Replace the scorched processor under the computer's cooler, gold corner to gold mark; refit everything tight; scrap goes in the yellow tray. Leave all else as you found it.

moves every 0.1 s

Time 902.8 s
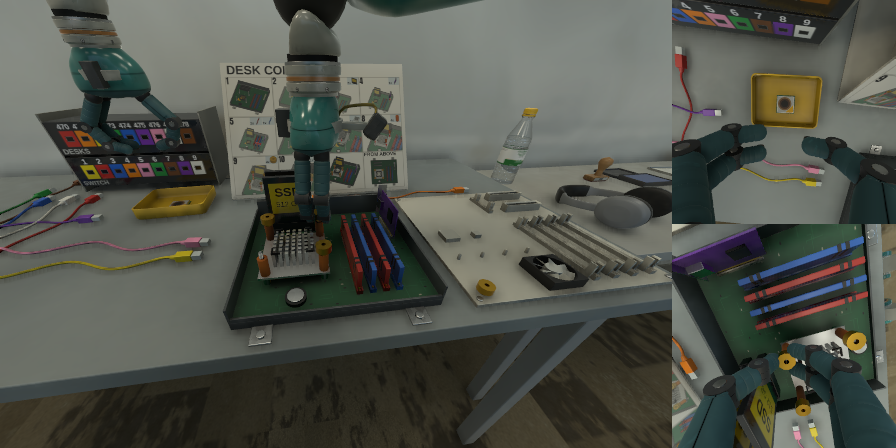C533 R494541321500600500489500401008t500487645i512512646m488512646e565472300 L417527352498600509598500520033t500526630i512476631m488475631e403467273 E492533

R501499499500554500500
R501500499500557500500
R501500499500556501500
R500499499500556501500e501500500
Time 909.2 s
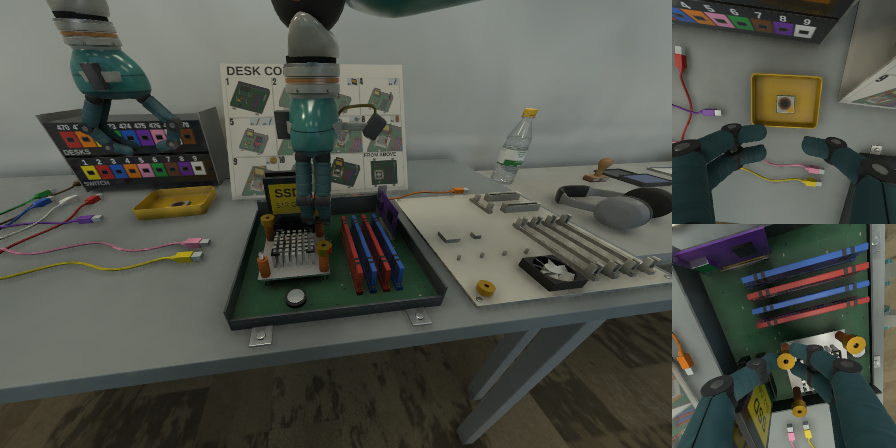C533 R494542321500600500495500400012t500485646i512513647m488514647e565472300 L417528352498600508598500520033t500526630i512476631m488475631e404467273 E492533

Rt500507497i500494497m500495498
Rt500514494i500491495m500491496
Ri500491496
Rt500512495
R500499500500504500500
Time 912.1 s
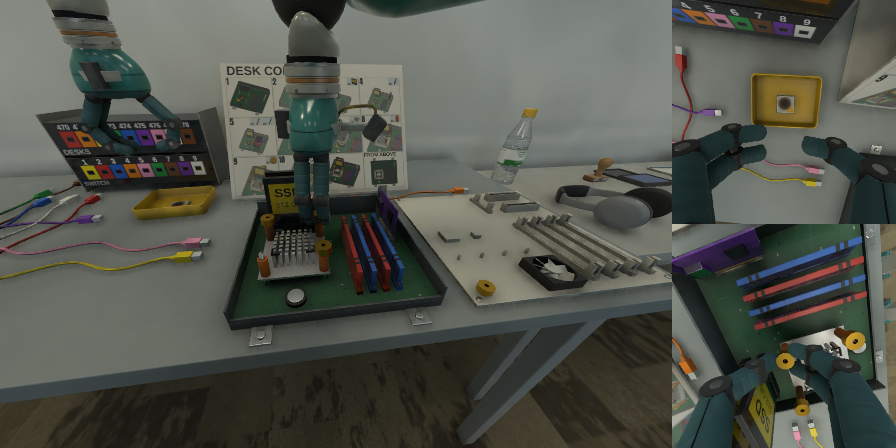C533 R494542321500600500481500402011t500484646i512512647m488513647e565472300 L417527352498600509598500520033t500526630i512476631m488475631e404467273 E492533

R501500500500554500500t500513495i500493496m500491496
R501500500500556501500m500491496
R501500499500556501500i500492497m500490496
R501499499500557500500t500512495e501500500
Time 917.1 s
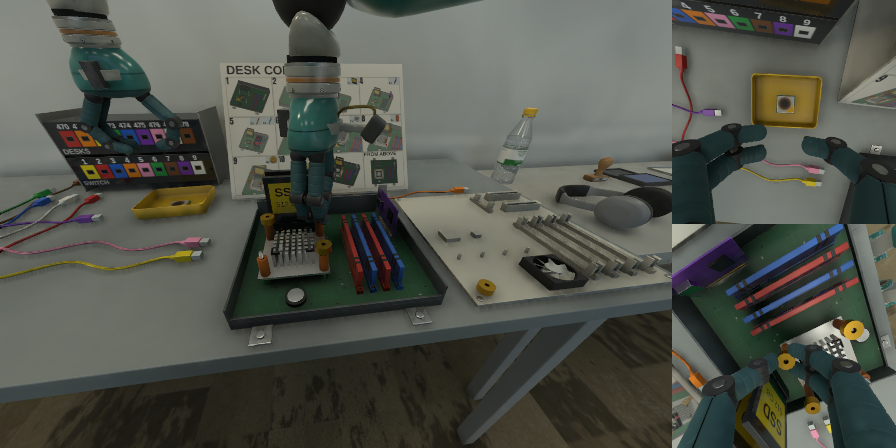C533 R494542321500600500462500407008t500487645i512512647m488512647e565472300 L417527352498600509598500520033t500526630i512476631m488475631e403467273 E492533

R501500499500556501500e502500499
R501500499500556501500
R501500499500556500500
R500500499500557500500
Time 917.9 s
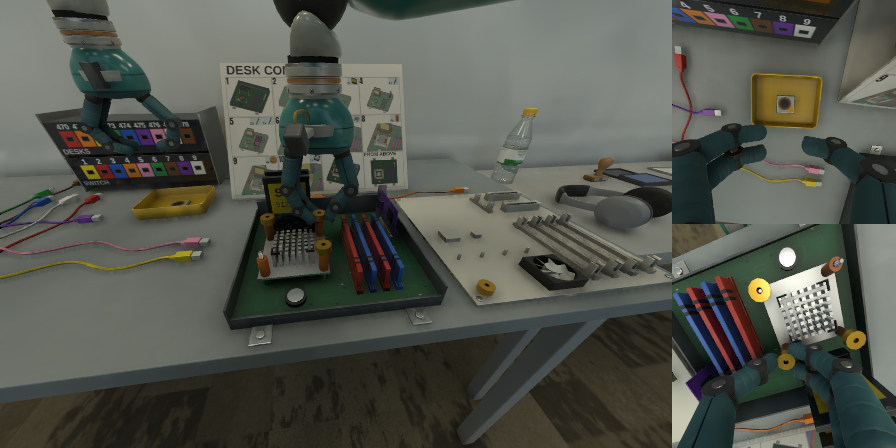C533 R495542320500600500401500513011t500486646i512513647m488513647e566474300 L417527352498600508598500520033t500526630i512476631m488475631e403467273 E492533

R500499501500456500500t500497500i500503500m500503500
R500500501500446500500t500496500i500504500m500504500
R500500501500444499500t500496500i500505500m500506500
R500500501500443499500t500498500i500503500m500504500e498495500
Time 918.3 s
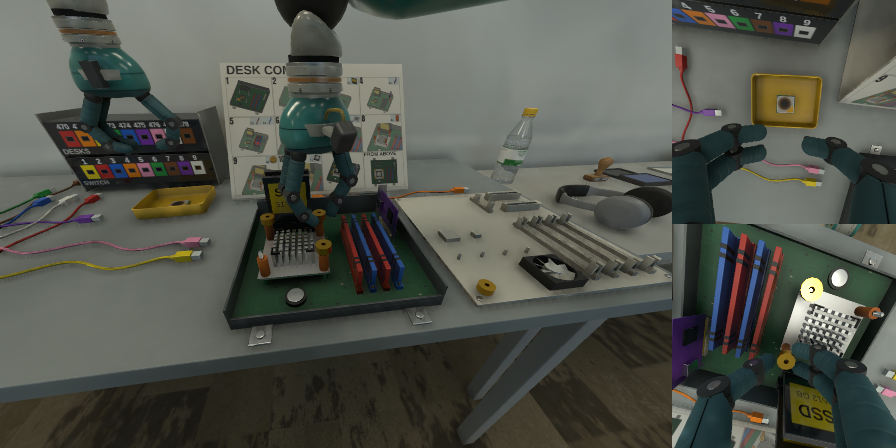C533 R495542321500600500412500453018t500482646i512516647m488516647e566473300 L417527352498600509598500520033t500526630i512476631m488475631e403467273 E492533

R499500501500443500500m500501500
R499500501500444500500
R499501500500448500500t500505500i500495500m500494500
R499500500500467500500t500506500i500494500m500493500
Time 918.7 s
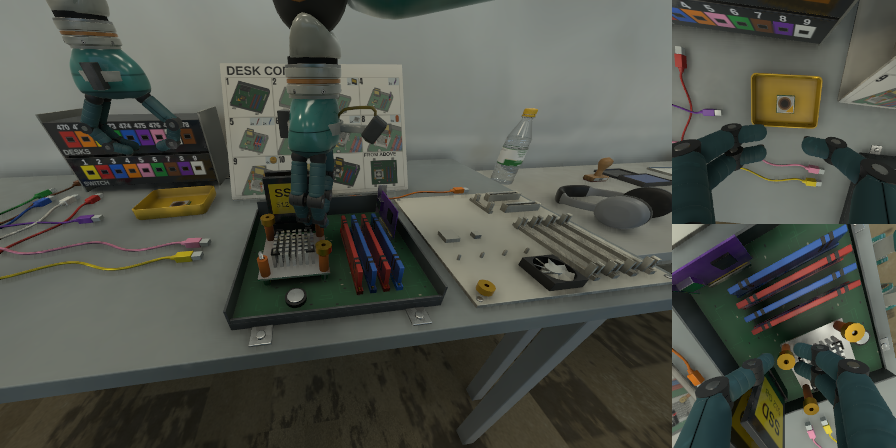C533 R494542321500600500475500403021t500481646i512518647m488519647e565473300 L417527352498600508598500520033t500526630i512476631m488475631e403467273 E492533

R500500500500487500500t500506499i500494499m500493499
Rt500506499i500494499m500493499
R500500500500504500500t500504499i500497499m500496499
R501500500500524500500t500510496i500493497m500492497e500497500
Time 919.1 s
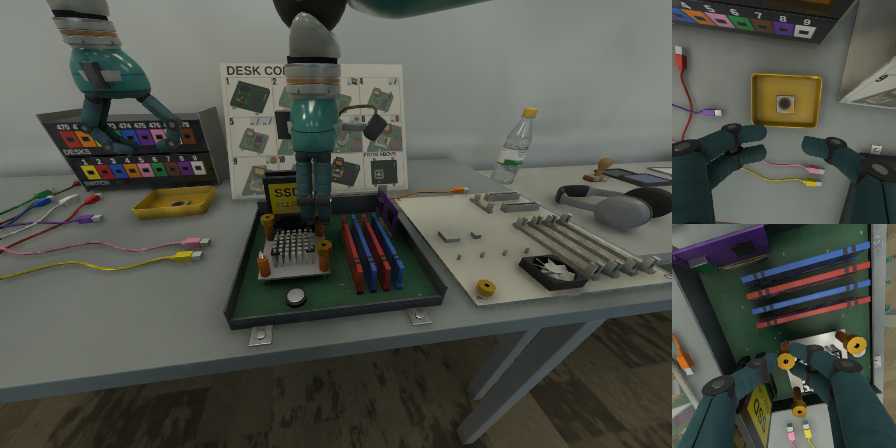C533 R494542321500600500493500400011t500486646i512513647m488513648e565473300 L417527352498600509598500520033t500526630i512476631m488475631e403467273 E492533

R501500500500544500500t500516492i500488495m500487494
R501500499500554500500t500517492i500487495m500486494
R501500499500556500500t500517492i500487495m500486494
R501499499500557500500e501501500
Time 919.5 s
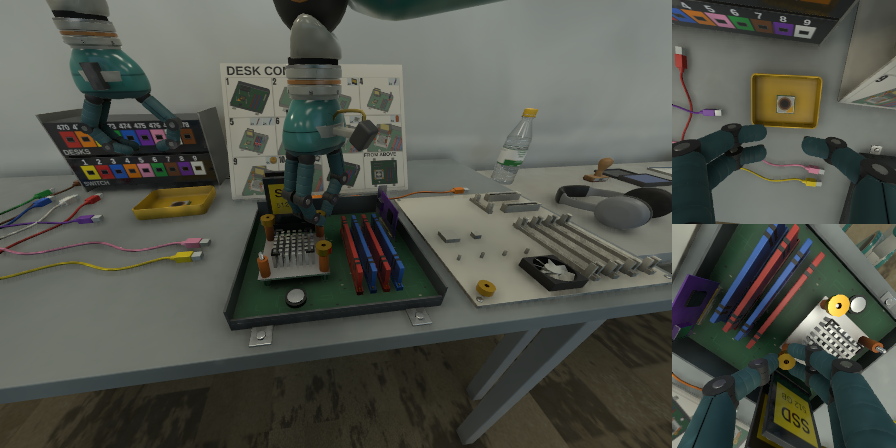C533 R495542321500600500428500430008t500487645i512512646m488512647e565473300 L417527352498600509598500520033t500526630i512476631m488475631e404467273 E492533

R501499499500556501500
R500499499501556501500
R500499499500553500500t500513495i500491497m500489496
R500500499500534500500t500504499i500497499m500496499
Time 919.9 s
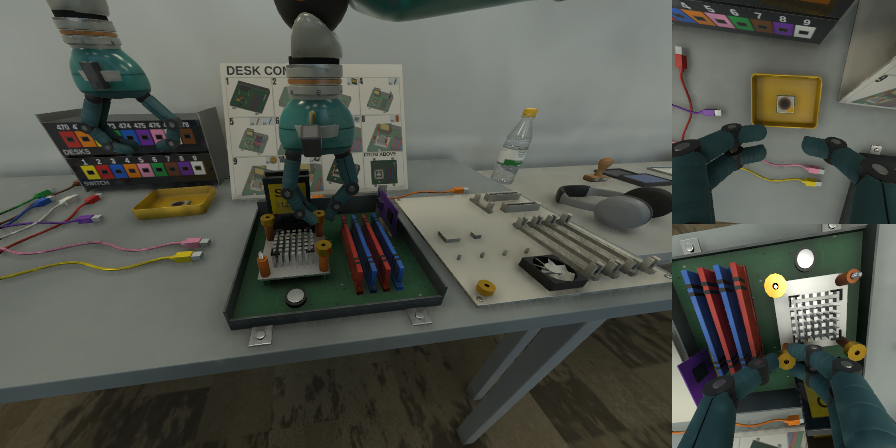C533 R495542320500600500400500504008t500487645i512512646m488512647e566474300 L417527352498600509598500520033t500526630i512476631m488475631e403467273 E492533

R500500500500509500500t500499500i500501500m500501500e500497500
R500500500500479500500t500498500i500502500m500502500
R500500501500456500500t500497499i500503499m500503499
R500500501500446499500t500496499i500504499m500504499
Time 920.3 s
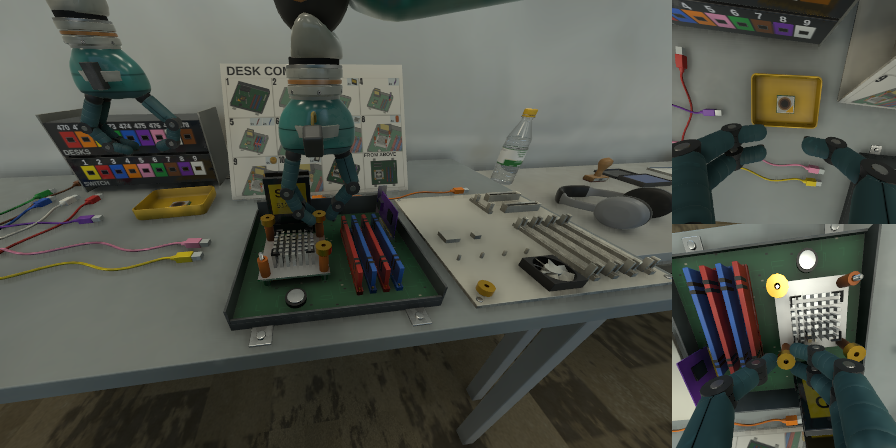C533 R495542321500600500402500482014t500484646i512515647m488514647e566474300 L417527352498600509598500520033t500526630i512476631m488475631e404467273 E492533

R500500501500444499500t500496500i500504500m500506500
R499500501500443499500i500503500e499495501
R499500501500443500500m500502500
R499499500500444500500
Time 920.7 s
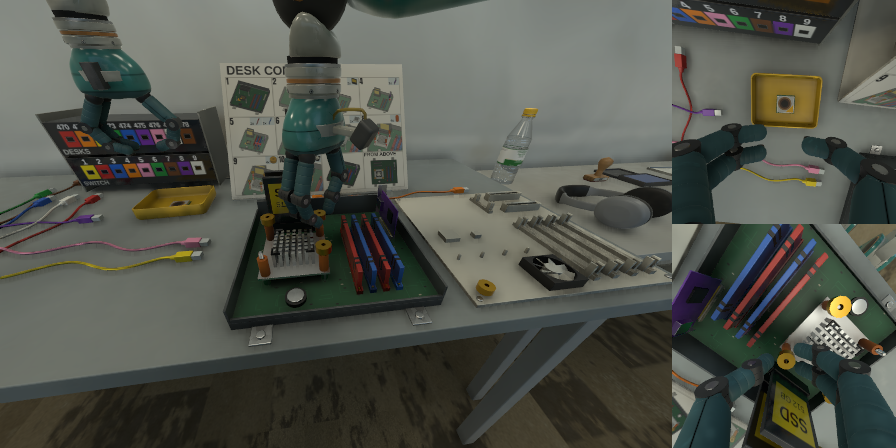C533 R494542321500600500447500415022t500481645i512519646m488519647e565472300 L417527352498600508598500520033t500526630i512476631m488475631e403467273 E492533

R499500500500448499500t500504500i500496500m500495500
R499500500500467499500t500505500
R500500500500487500500t500505500i500496500m500495500
Rt500505500i500496500m500495500
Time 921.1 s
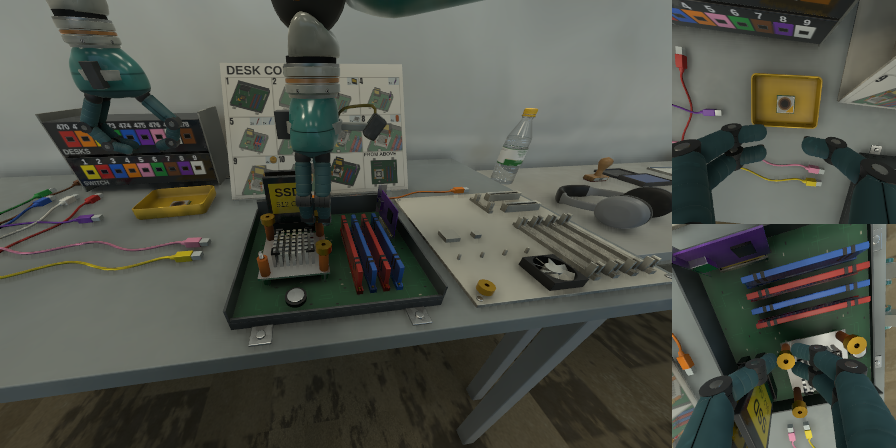C533 R494542321500600500494500400015t500484646i512516646m488516647e565472300 L417527352498600509598500520033t500526630i512476631m488475631e403467273 E492533

R500500500500504500500t500501500i500496500m500495500
R500500500500524500500i500496501m500499500e499498500
R501501500500544500500t500505498i500498499m500497498
R501500500500554501500t500512496i500495498m500492497
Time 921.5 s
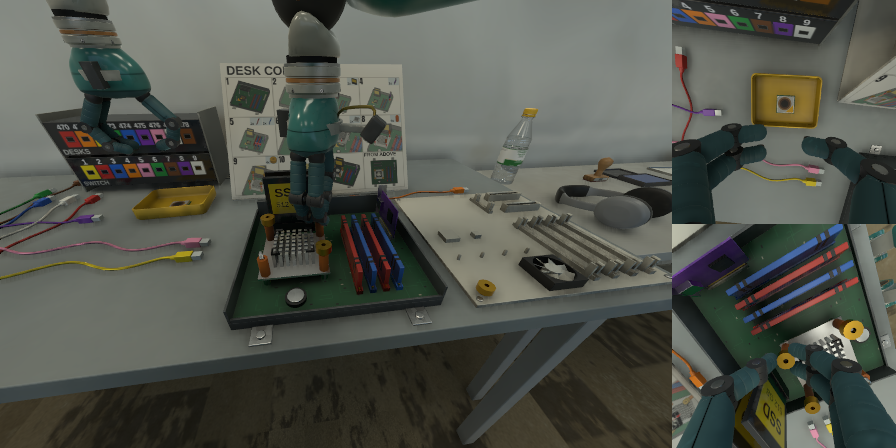C533 R494542321500600500472500404012t500485646i512513647m488514647e565472300 L417527352498600509598500520033t500526630i512476631m488475631e403467273 E492533

R501500499500556501500t500514494i500493496m500489496
R501500499500556501500e501501500
R500500499500556500500t500513494i500491496m500489495
R500500499500557500500m500489496
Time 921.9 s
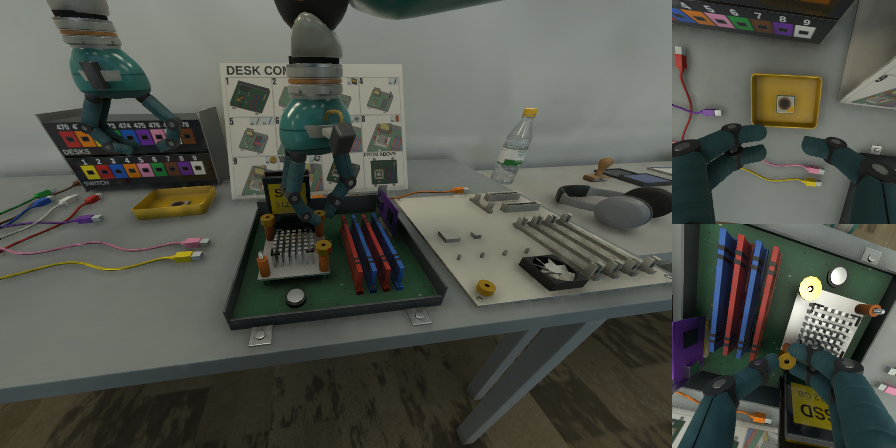C533 R495542321500600500406500465008t500487645i512513646m488513647e566473300 L417527352498600509598500520033t500526630i512476631m488475631e403467273 E492533

R500500499500553501500t500510496i500493498m500492497
R500500499500533501500t500503499i500498500m500497500
R500500500500508500500t500499500i500501500m500501500e499497500
R500500501500479499500t500498500i500502500m500502500
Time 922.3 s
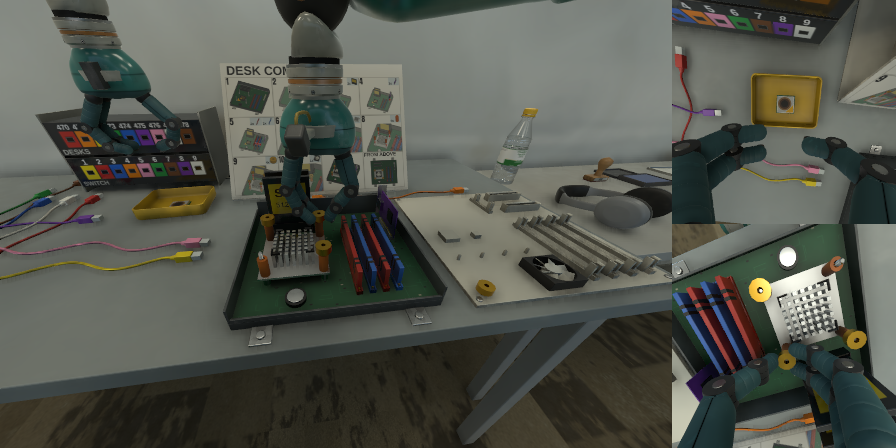C533 R495542320500600500401500513011t500486646i512513646m488514647e566474300 L417527352498600509598500520033t500526630i512476631m488475631e403467273 E492533

R500500501500456499500t500497500i500503500m500503500
R500500501500446500500t500496500i500504500m500504500
R499500501500444500500m500504500
R499500501500444499500e498495501
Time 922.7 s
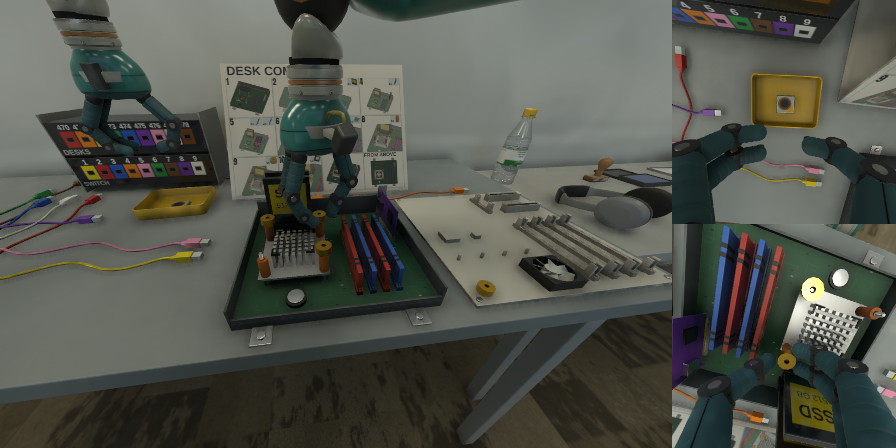C533 R495542321500600500417500444019t500482646i512517647m488517647e566474300 L417528352498600508598500520033t500526630i512476631m488475631e404468273 E492533

R499500500500444499500
R499500500500444500500t500499500
R499500500500448500500t500505500i500496500m500494500
R500500501500466499500t500506500i500495500
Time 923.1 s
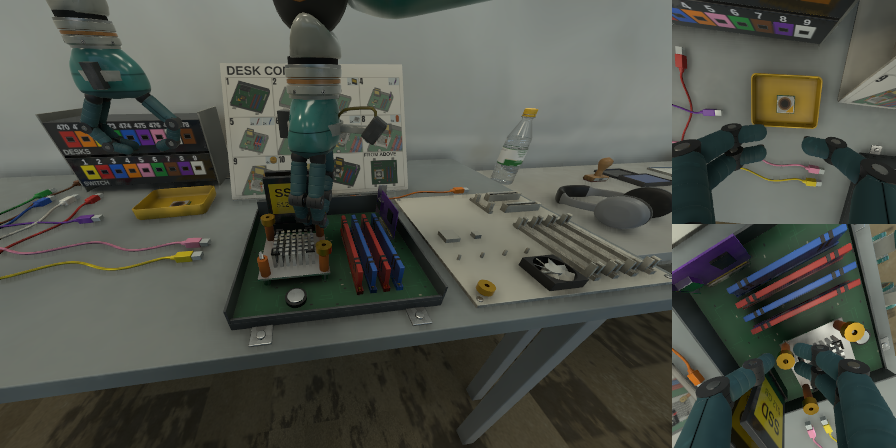C533 R494542321500600500483500401019t500482646i512518647m488518647e565472300 L417527352498600509598500520033t500526630i512476631m488475631e403467273 E492533

R500500500t500506500i500495500m500494500
R500500500500498500500t500506500i500495500m500496499
Rt500501499i500495500m500499499
Rt500505498i500497499m500495498
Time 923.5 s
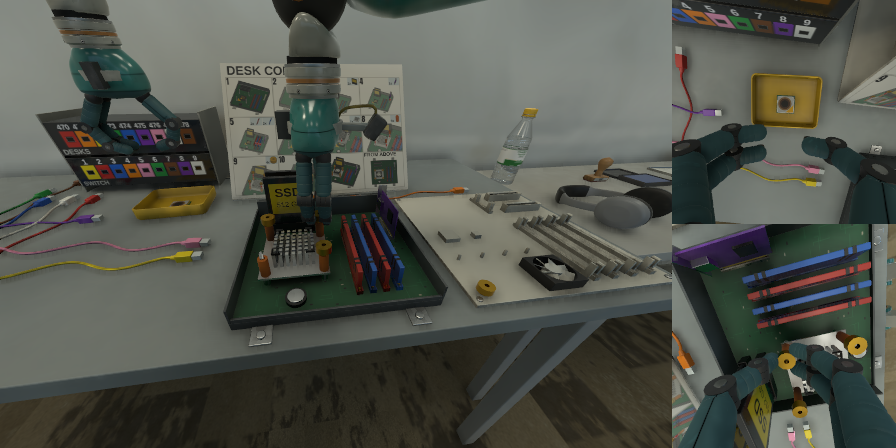C533 R494542321500600500495500400011t500486646i512513647m488514647e565472300 L417527352498600509598500520033t500526630i512476631m488475631e403467273 E492533

Rt500511495i500493497m500490497
Rt500514494i500491496m500488496
hold
R500500500500504500500
R500500499500524500500t500514494i500491496e500498500
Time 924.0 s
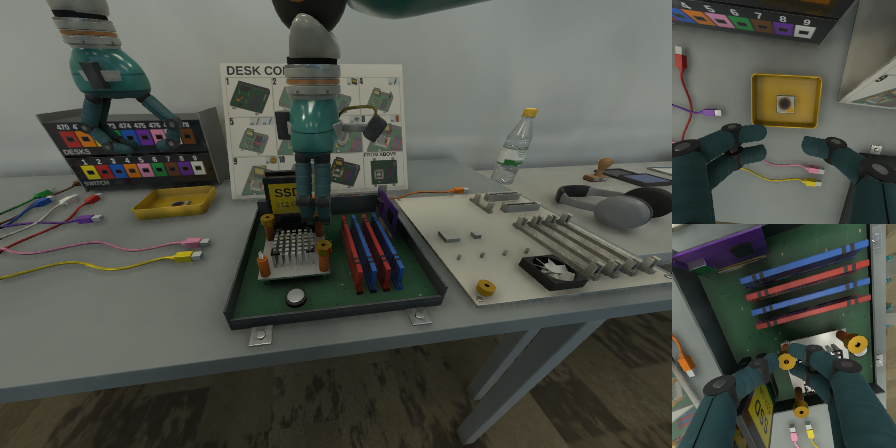C533 R494542321500600500488500401008t500487646i512512646m488513647e565472300 L417527352498600509598500520033t500526630i512476631m488475631e403467273 E492533

R501500499500544500500m500489495
R501500499500553501500m500488495
R501500499500555501500
R501500499500557501500t500515493i500491496e501500500
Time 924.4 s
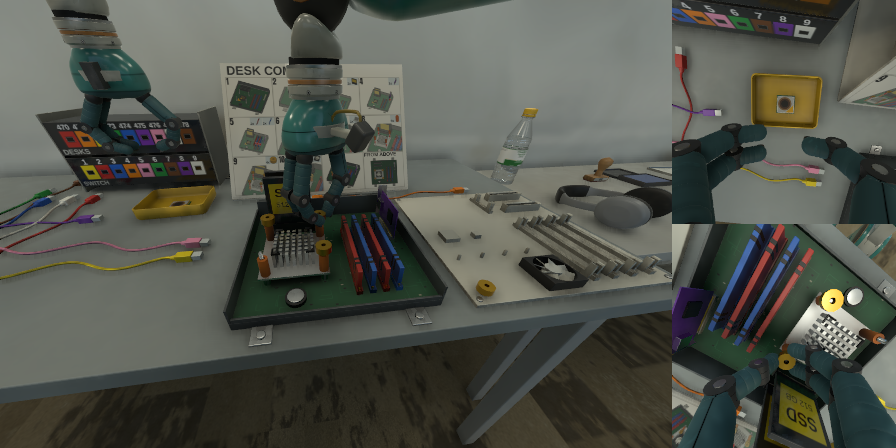C533 R495542321500600500422500438008t500487646i512512646m488512647e566473300 L417527352498600509598500520033t500526630i512476631m488475631e403467273 E492533

R500500499500556500500t500516493i500490496m500488495
R500499499500556500500i500489496m500487495
R500500499500553501500t500513494i500491496m500490496
R500500500500533501500t500504498i500497499m500496499
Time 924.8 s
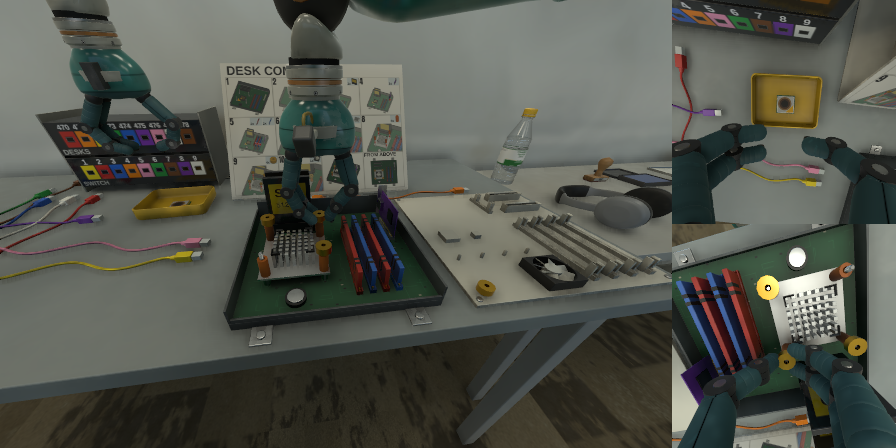C533 R495542320500600500400500504008t500487646i512512646m488512647e566474300 L417527352498600509598500520033t500526630i512476631m488475631e404467273 E492533

R500499500500508500500t500499500i500501500m500501500
R500500501500479499500t500498500i500502500m500502500
R500500501500456499500t500497500i500503500m500503500e499495501
R500500501500446500500t500496500i500504500m500504500
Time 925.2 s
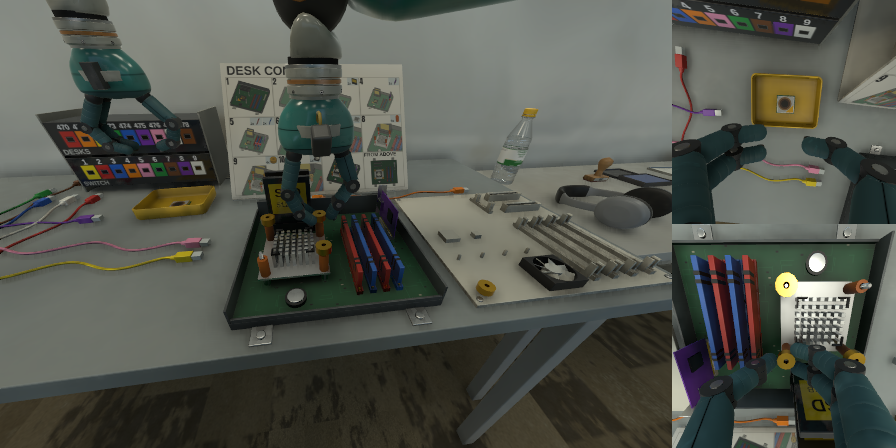C533 R495542321500600500404500471015t500484646i512516647m488515647e566473300 L417527352498600508598500520033t500526630i512476631m488475631e403467273 E492533

R500500501500444500500t500496500i500505500m500505500
R499500501500444500500
R499500501500444499500i500501500m500501500e498495500
R499500500500444499500
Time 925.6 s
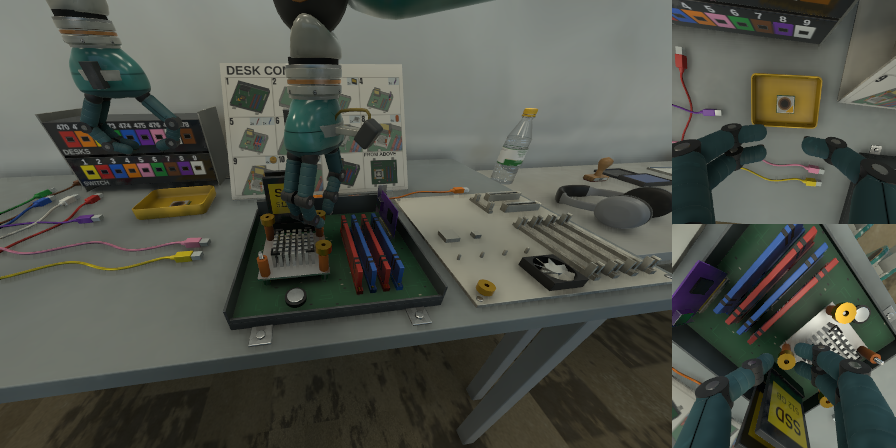C533 R494542321500600500456500410022t500480646i512519647m488519647e565473300 L417527352498600509598500520033t500526630i512476631m488475631e403467273 E492533

R499499500500447499500t500505500i500496500m500494500
R499500500500467500500t500506500i500495500
R500500500500488500500t500506500i500495500m500494500
R500500500500498500500t500506500i500495500m500493500
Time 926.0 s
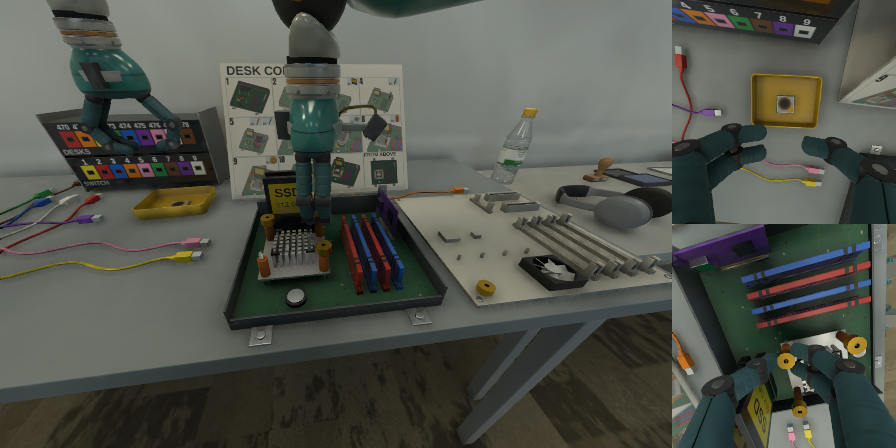C533 R494542321500600500494500400013t500485646i512515647m488514647e565472300 L417527352498600508598500520033t500526630i512476631m488475631e404467273 E492533

R500500500500504500500t500501499i500495500m500498499
R501500500500523500500t500503499i500499500m500497499
R501501500500544500500t500509496i500495498m500492497e501500500
R501501500500554500500t500515494i500491496m500488495
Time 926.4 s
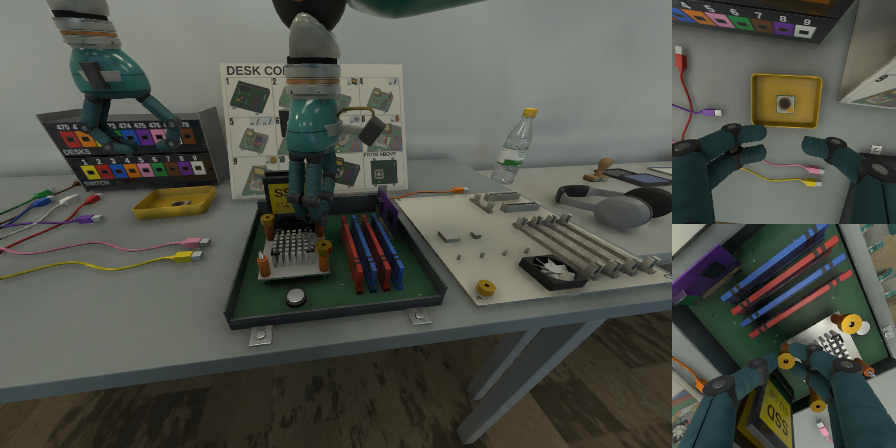C533 R494542321500600500463500407010t500486646i512513647m488513647e565472300 L417527352498600509598500520033t500526630i512476631m488475631e403467273 E492533

R501500499500556501500
R501500499500556501500t500514494i500491496m500488495
R501500499500557500500e501501500
R500500499500556500500t500516493i500490496m500487495
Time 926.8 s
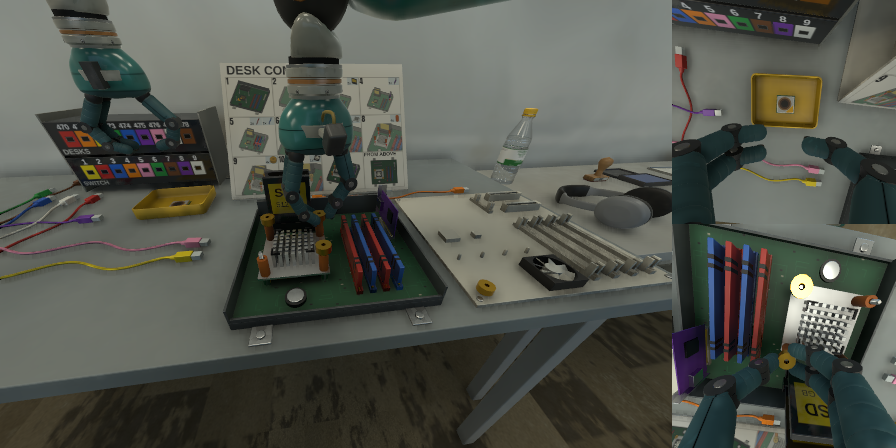C533 R495542321500600500403500475008t500487646i512512646m488512647e566473300 L417527352498600509598500520033t500526630i512476631m488475631e403467273 E492533

R500500499500553500500t500512495i500492497m500490496
R500500499500534501500t500504499i500497499m500497499
R500500500500509500500t500499500i500501500m500501500
R500500500500479500500t500498500i500502500m500502500
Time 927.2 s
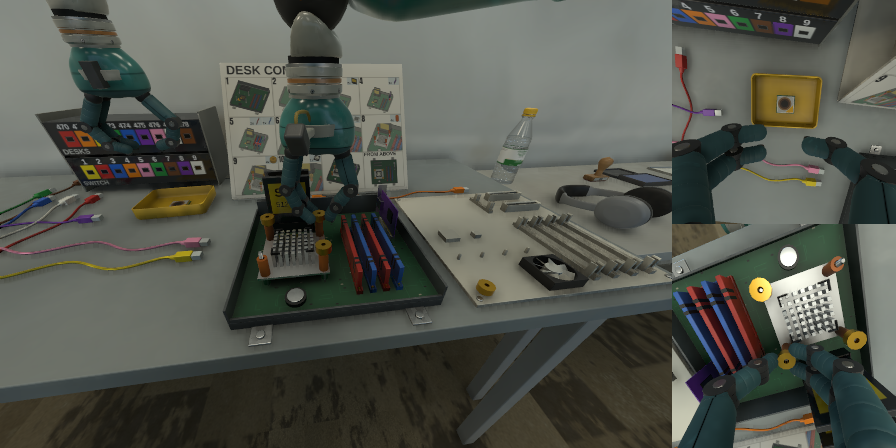C533 R495542320500600500400500509011t500486646i512514647m488514647e566474300 L417527352498600509598500520033t500526630i512476631m488475631e403467273 E492533

R500500501500456500500t500497500i500503500m500503500e499495500
R500500501500445500500t500496500i500504500m500504500
R500500501500444499500t500495500i500505500m500506500
R499501500500444499500t500497499m500504499
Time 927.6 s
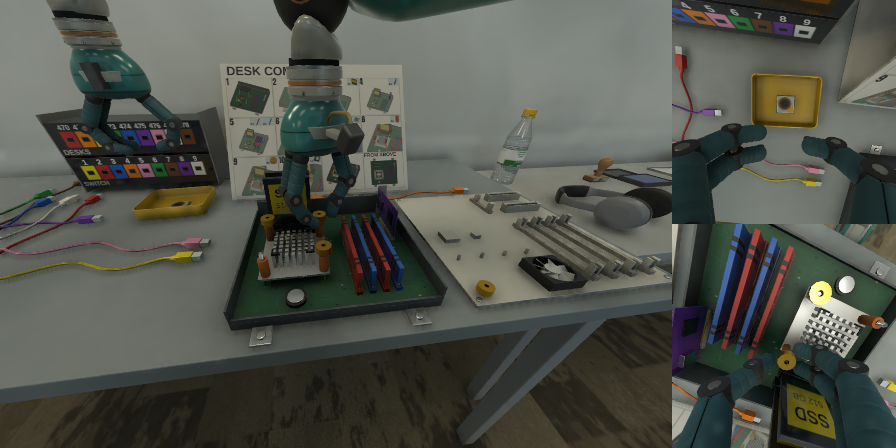C533 R495542321500600500423500436021t500481646i512518647m488518647e566473300 L417528352498600508598500520033t500526630i512476631m488475631e404467273 E492533

R498500501500443500500i500501500m500502499
R499499501500443500500e499495501
R499500500500447500500t500505500i500496500m500495500
R500500500500467499500i500495500
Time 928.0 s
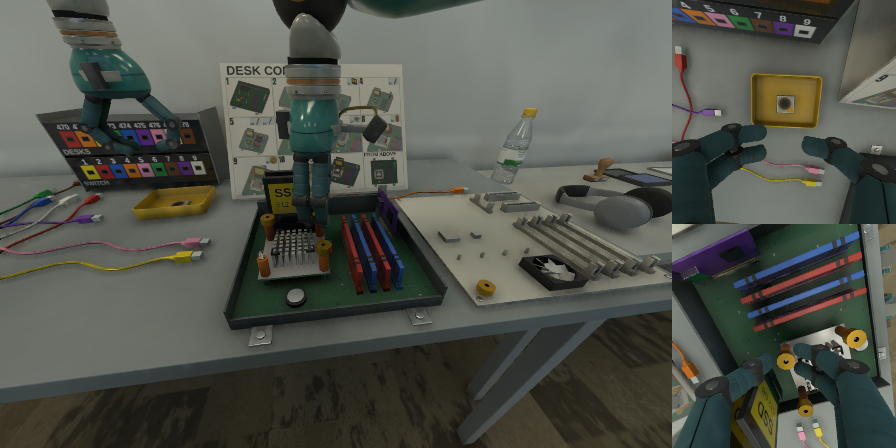C533 R494542321500600500490500400018t500483645i512517647m488517647e565472300 L417527352498600508598500520033t500526630i512476631m488475631e403467273 E492533

R500500500500488500500t500505500i500495500m500495500
R500499500500498500500t500505500i500495500m500495500
R500500500500504500500t500501500i500495500m500495500
R500500500500523500500i500494500m500500499
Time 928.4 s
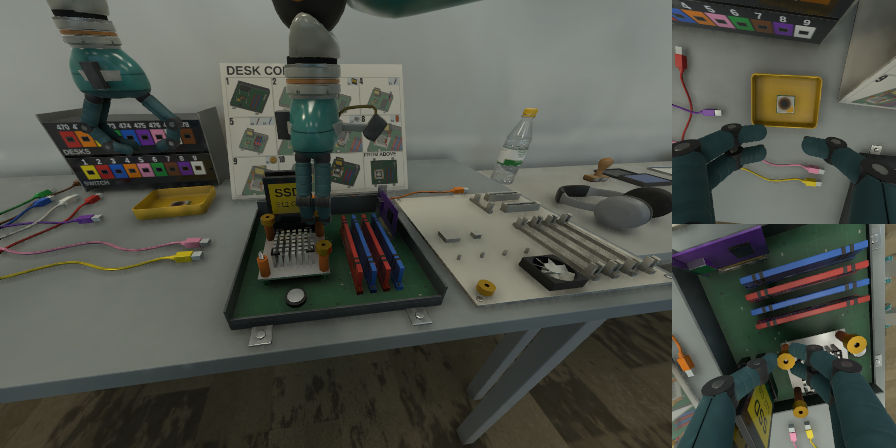C533 R494542321500600500493500400011t500485646i512513647m488514647e565472300 L417527352498600509598500520033t500526630i512476631m488475631e403467273 E492533

R501500500500544500500t500505498i500497498m500497498
R501500500500554500500t500512495i500494497m500492497e501500500
R501500500500556501500t500514494i500492496m500490496
R501500499501557501500
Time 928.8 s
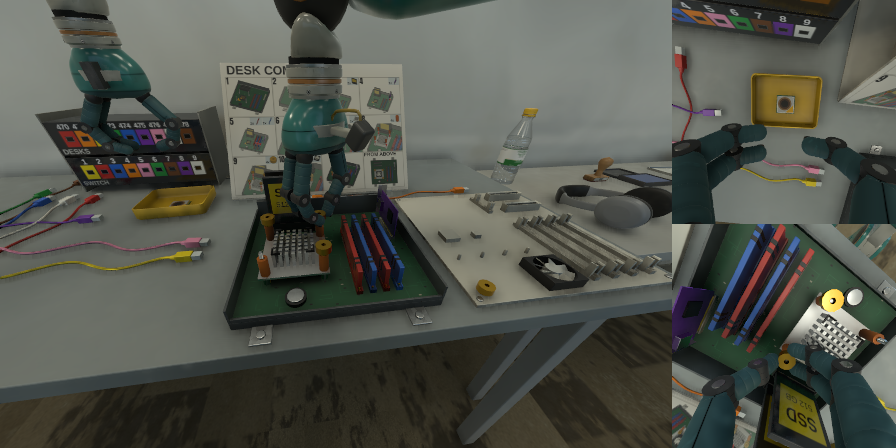C533 R495542321500600500429500430009t500487645i512512647m488513646e566473300 L417527352498600508598500520033t500526630i512476631m488475631e403467273 E492533

R500500499500557500500i500491496
R500500499500557500500m500490497e499501500
R500500499500552500500t500510496i500493497m500492497
R500499500500533501500t500503499i500498499m500497499
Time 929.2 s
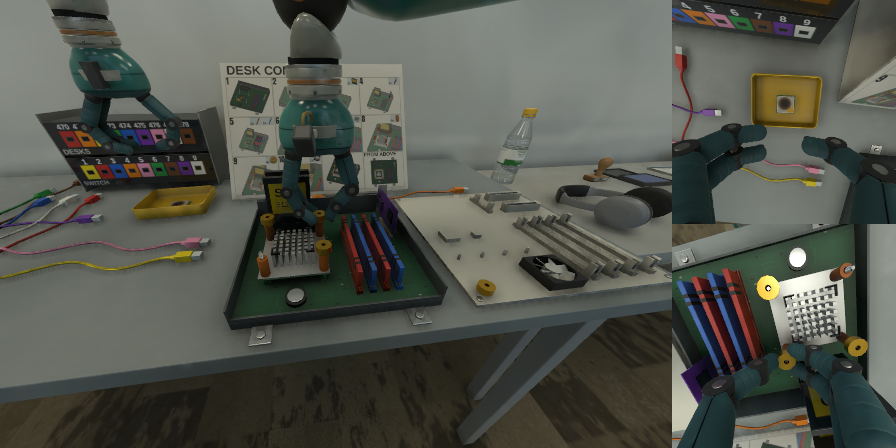C533 R495542320500600500400500510009t500487645i512512646m488513646e566474300 L417527352498600509598500520033t500526630i512476631m488475631e403467273 E492533

R500500500500509500500t500499500i500501500m500501500
R500500501500479500500t500498500i500502500m500502500
R500500501500456500500t500497500i500503500m500503500
R500500501500446500500t500497500i500504500m500504500e499495500
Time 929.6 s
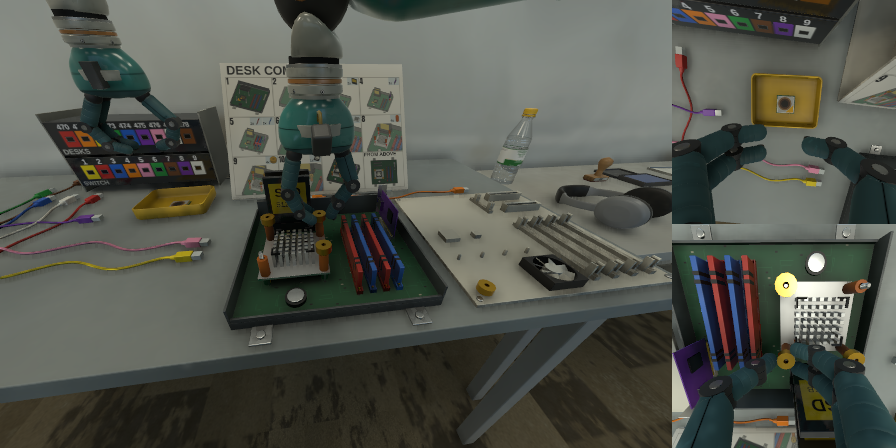C533 R495542321500600500404500472015t500483646i512515647m488516646e566474300 L417527352498600509598500520033t500526630i512476631m488475631e403467273 E492533

R500500501500444499500t500497500
R499499501500444499500
R499501500500443499500
R499500500500444500500i500501500
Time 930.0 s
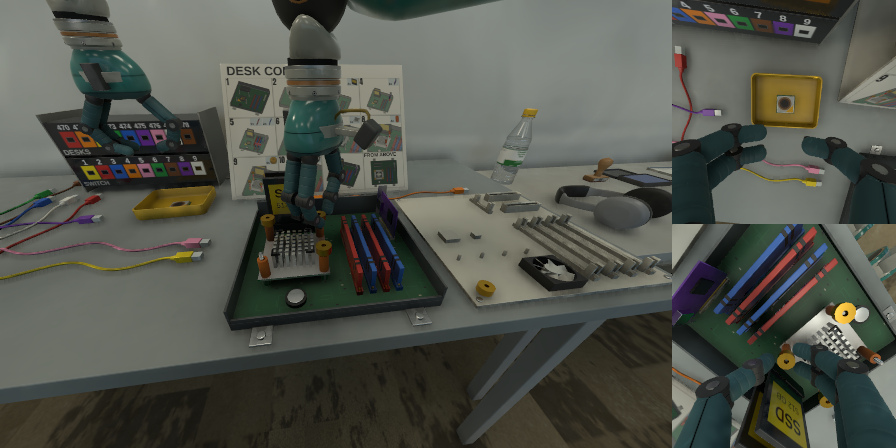C533 R494542321500600500456500410020t500481646i512517647m488518647e565473300 L417528352498600508598500520033t500526630i512476631m488475631e404468273 E492533

R499500500500447500500t500505500i500495500m500496500e499496501
R499500500500467500500m500495500
R500500500500488500500t500505500i500495500m500495500
Rt500501500i500494500m500495500
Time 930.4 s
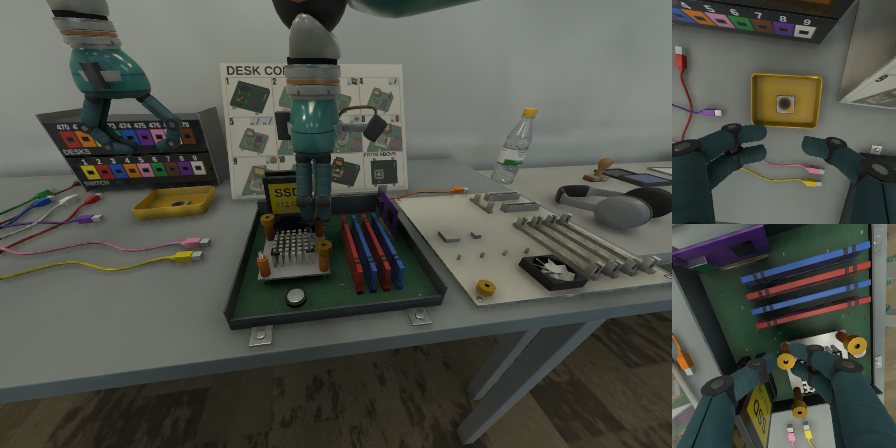C533 R494542321500600500495500400012t500485646i512514647m488514647e565472300 L417527352498600509598500520033t500526630i512476631m488475631e403467273 E492533

R500500500i500499500m500498500
Rt500508497i500495498m500496498
Rt500515494i500491496m500491496
Rt500519491i500487494m500488494
Rt500517492m500488495
R500500500500504500500t500517492i500487494m500487495
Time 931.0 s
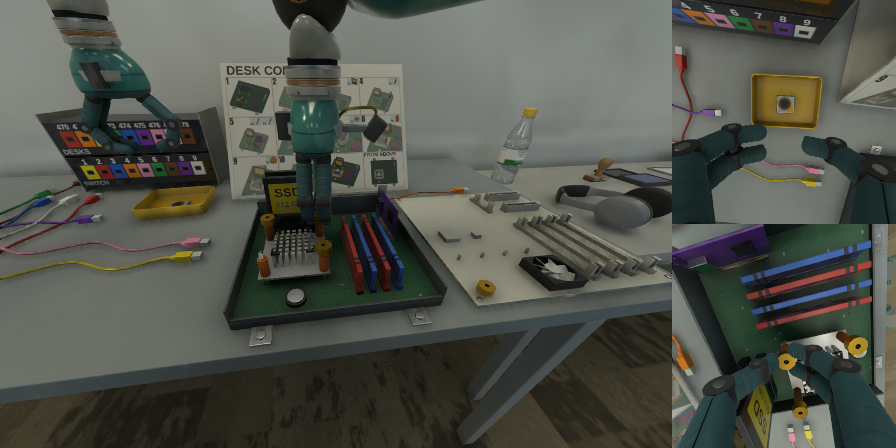C533 R494542321500600500494500400008t500487645i512512646m488512646e565472300 L417527352498600509598500520033t500526630i512476631m488475631e403467273 E492533

R500499500500523500500
R501499499500544500500
R501500499500554500500
R501500499500556500500e501500500
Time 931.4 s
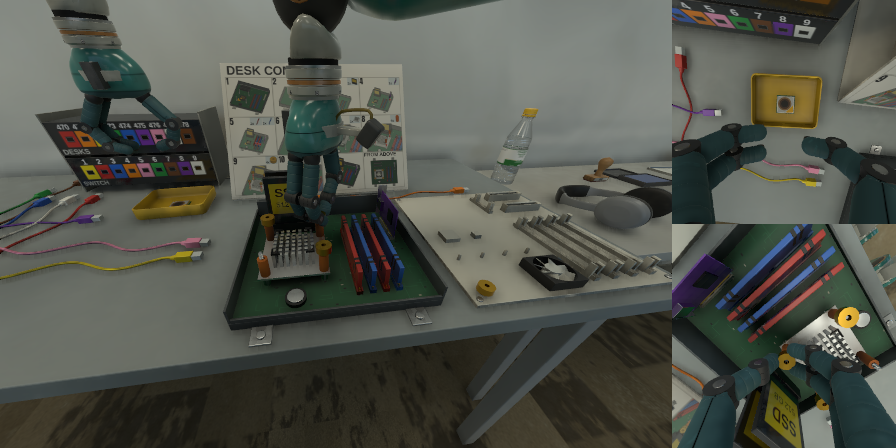C533 R495542321500600500444500417008t500487645i512511646m488512646e565473300 L417527352498600509598500520033t500526630i512476631m488475631e403467273 E492533

R501499499500556501500
R500500499500556501500
R500500499500556500500
R500499499500552500500t500513494i500490496m500490496e500500500
